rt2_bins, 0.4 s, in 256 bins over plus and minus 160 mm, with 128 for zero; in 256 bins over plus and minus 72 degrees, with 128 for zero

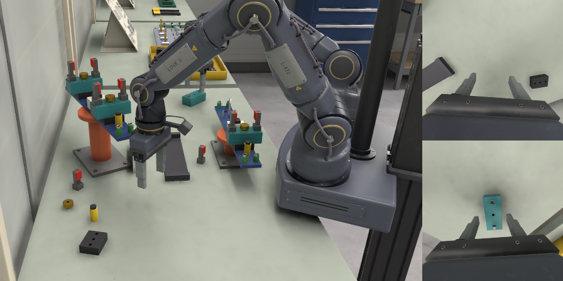R 614 -384 917, -1 0 -100, 96 -28 0, 62. L 432 332 957, 0 0 -100, 8 100 0, 74. Base. Camera -13 1175 1536, 30 -84 -45, -93 -35 4

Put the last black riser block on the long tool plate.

0 128 128 125 128 128 128 112 151 199 117 128 128 142 83 128 128 128
